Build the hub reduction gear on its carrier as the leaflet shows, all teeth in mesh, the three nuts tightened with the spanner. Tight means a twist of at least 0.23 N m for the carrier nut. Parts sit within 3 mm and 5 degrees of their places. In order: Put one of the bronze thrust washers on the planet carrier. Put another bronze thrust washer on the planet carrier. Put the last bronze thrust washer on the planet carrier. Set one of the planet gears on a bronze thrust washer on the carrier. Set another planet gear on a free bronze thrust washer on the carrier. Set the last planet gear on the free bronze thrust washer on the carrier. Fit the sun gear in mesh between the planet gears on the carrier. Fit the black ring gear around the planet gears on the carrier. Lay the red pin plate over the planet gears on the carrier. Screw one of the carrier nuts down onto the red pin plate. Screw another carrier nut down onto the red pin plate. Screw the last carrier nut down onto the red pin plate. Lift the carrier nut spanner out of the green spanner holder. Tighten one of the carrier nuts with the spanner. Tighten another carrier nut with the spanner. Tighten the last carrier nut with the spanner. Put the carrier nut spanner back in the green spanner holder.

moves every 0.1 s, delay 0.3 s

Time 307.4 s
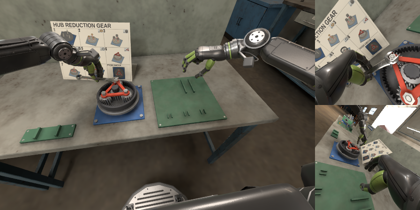C550 R536577359461591510412459524045t515517625i524577625m507577625r490540566l479539559e618547289 L430591368501600500487500401013t515468624i524440626m506440625r490457556l478458551e392529277 E491550

L506499512500517500500e512512513
L504499507500511500500e509506509
hold
hold
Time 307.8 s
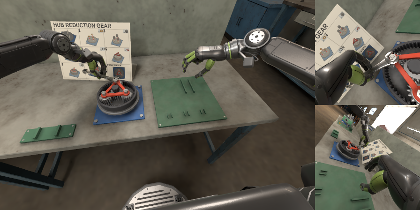C550 R536577359461591510412459524045t515517625i524577625m507577625r490540566l479539559e618547289 L432591374501600500461501408013t516469625i524441625m506441625r490457556l478458551e394535281 E491550

L501498500
hold
L500499497500495500500
L497499494500491500500
L493499495
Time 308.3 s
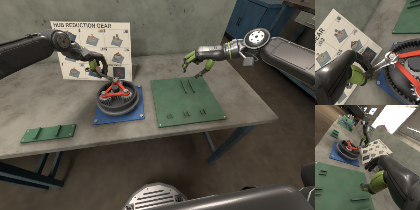C550 R536577359461591510412459524045t515517625i524577625m507577625r490540566l479539559e618547289 L432591375502600500455501410013t516470625i523441625m506441625r490457556l478458551e396537283 E491550

L488498498
L485498500500499500500
L486498500
L491490500
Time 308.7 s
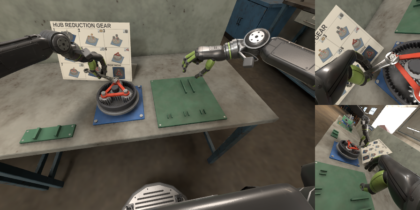C550 R536578359460591510412459524045t515517625i524577625m507577625r490540566l479539559e618547289 L431591373502600500462501407013t515468624i524441625m506440625r490457556l478458551e394535281 E491550

L495482497500499501500
L492480487500497501500
L486483475500494500500e482486478
L478491463501491500500e474487467
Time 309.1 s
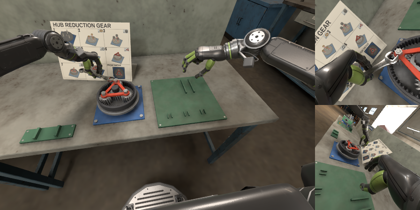C550 R536577359461591510412459524045t515517625i524577625m507577625r490540566l479539559e619547289 L426591374502600500463501407013t515468624i524440626m506439625r490457556l478458551e393536280 E491550

L475498456501489500500e471492460
L474503454500489500500e473498459
L474502455500489500500e476502459
L474503455500489500500e478506457
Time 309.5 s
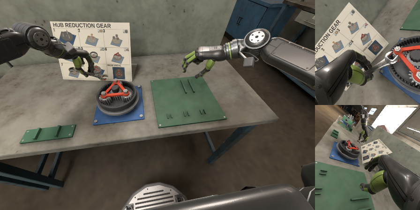C551 R536578359460591510412459524045t515517625i524577625m507577625r490540566l479539559e618547289 L420584364501600501471501404013t515468624i524440626m506439625r490457556l478458551e386531270 E491550

L475503454500489500500e480509454
L475502454500489500500
L474503454500489500500
L474503454500489500500
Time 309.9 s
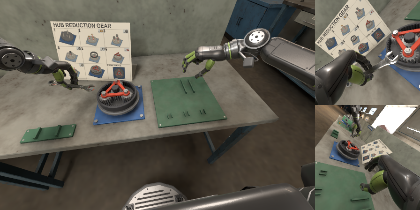C550 R536577359461591510412459524045t515517625i524577625m507577625r490540566l479539559e619547289 L409585345500600503488503401013t515468624i524440626m506439625r490457556l478458551e375531251 E491550

L474504455499489500500
L476508458499490500500
L479514463500491500500
L486524473500494500500
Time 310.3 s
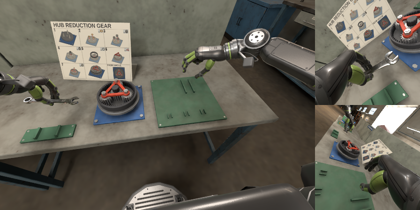C550 R536577359461591510412459524045t515517625i524577625m507577625r490540566l479539559e619547289 L399587328500600504503504400013t515468624i524440626m506439625r490457556l478458551e368539229 E491550

L492531485499497501500
L497531494t501485495m500507497
L500527498
L501516499
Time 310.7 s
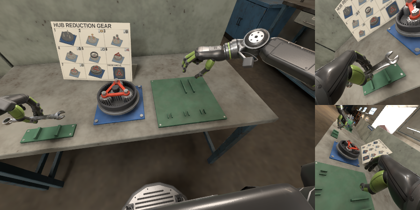C550 R536577359461591510412459524045t515517625i524577625m507577625r490540566l479539559e618547290 L389594310500600504518504402013t515468624i524440626m506439625r490457556l478458551e369550213 E491550

hold
hold
hold
hold
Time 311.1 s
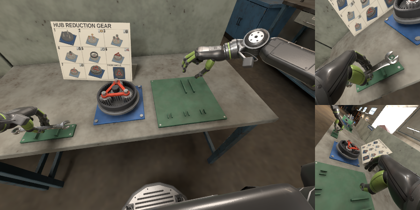C550 R536578359461591510412459524045t515517625i524577625m507577625r490540566l479539559e618547290 L389606308499600503519503402013t515468624i524440626m507439625r490457556l478458551e369550211 E491550

hold
L501498499
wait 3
L501504500500500499500
L501509500
L501510500500501499500
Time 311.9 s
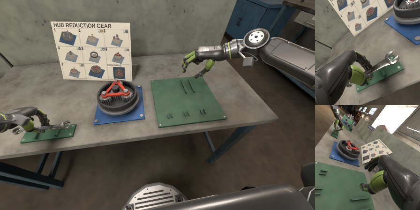C550 R536578359461591510412459524045t515517625i524577625m507577625r490540566l479539559e618547290 L389605309499600503519503402013t515468624i524440626m507439625r490457556l478458551e369551211 E491550

L500508500
L500506500
L501504499
L501502499
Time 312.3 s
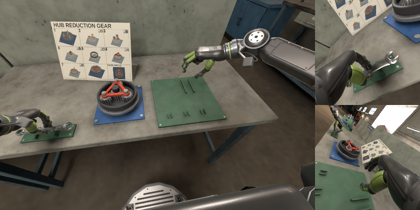C550 R536578359461591510412459524045t515517625i524577625m507577625r490540566l479539559e618547290 L389609309500600503519503402013t515468624i524440626m507439625r490457556l478458551e369550212 E491550

hold
hold
Lt501489497i499505499m499505498
Lt500496499i500502499m500502499
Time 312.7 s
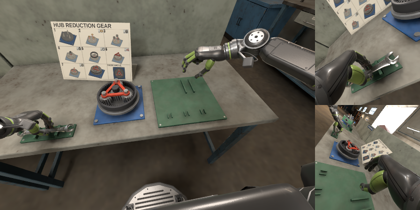C550 R536578359461591510412459524045t515517625i524577625m507577625r490540566l479539559e618547290 L389611309500600503518503402013t515468624i524440626m507439625r490457556l478458551e368550213 E491550

Lt500501500i500499500m500499500
Lt500503500i500497500m500497500
Lt500505500i500495500m500495500
Lt500507500i500492500m500493500r500502504l501502503
Lt500504500i500494500m500495500l501503504
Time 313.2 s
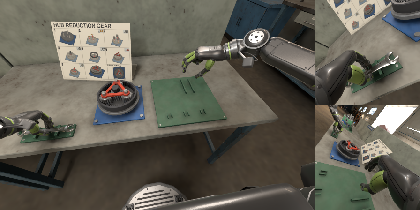C550 R536578359461591510412459524045t515517625i524577625m507577625r490540566l479539559e618547290 L389611309500600503518503402015t515469624i524439626m507439625r490457556l478458551e368550213 E491550

Li500497500r500502507l500501504
L500498499l500501502
L500491499r500500504l500500502
L501482500t500505500i500495500m500495500r500500502
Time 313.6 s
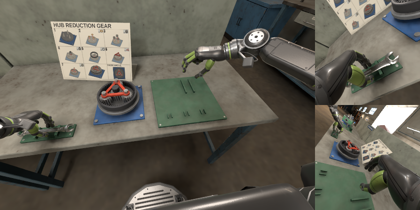C550 R536578359461591510412459524045t515517625i524577625m507577625r490540566l479539559e618547290 L389611309500600503518503402028t515475624i524432626m507432625r490459559l479460553e368550213 E491550

L501476500t500517500i500483500m500483500r500500502l500500502
L501471500t500520500i500480500m500480500r500500502
L500462499l501500502
L500455499
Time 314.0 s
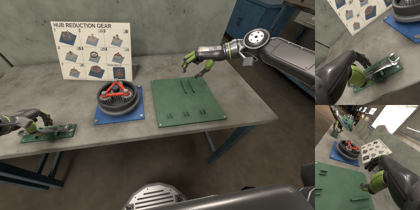C550 R536578359461591510412459524045t515517625i524577625m507577625r490540566l479539559e618547290 L389608309500600503519503402030t515476624i524430626m507430625r490459564l478461556e369550212 E491550

L500458500l501500502
L501468500
L501482500
hold
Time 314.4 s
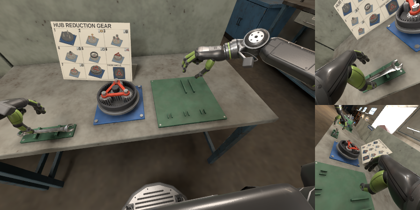C550 R536578359461591510412459524045t515517625i524577625m507577625r490540566l479539559e618547290 L389592309500600504518503402069t515495624i524411626m507411625r490459566l479461558e369550211 E491550

hold
hold
hold
hold
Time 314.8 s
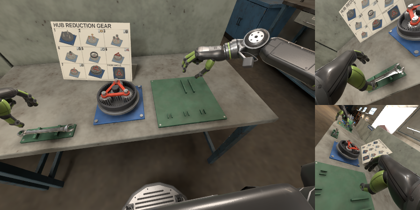C550 R536578359461591510412459524045t515517625i524577625m507577625r490540566l479539559e618547290 L389584309500600503518503402070t515496624i524411626m507411625r490459566l479461560e368549213 E491550

L500500499
hold
hold
hold
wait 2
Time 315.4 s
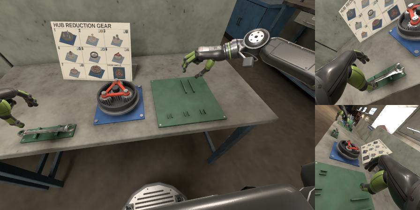C550 R536578359461591510412459524045t515517625i524577625m507577625r490540566l479539559e618547290 L389584309500600503518503402070t515496624i524411626m507411625r490459566l479461560e368549213 E491550

hold
hold
hold
hold
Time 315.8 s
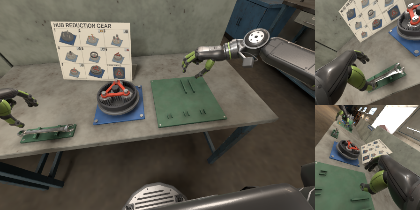C550 R536578359461591510412459524045t515517625i524577625m507577625r490540566l479539559e618547290 L389584309500600503518503402070t515496624i524411626m507411625r490459566l479461560e368549213 E491550

hold
hold
hold
hold
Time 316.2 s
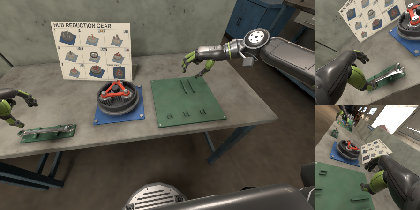C550 R536578359461591510412459524045t515517625i524577625m507577625r490540566l479539559e618547290 L389584309500600503518503402070t515496624i524411626m507411625r490459566l479461560e368549213 E491550

done
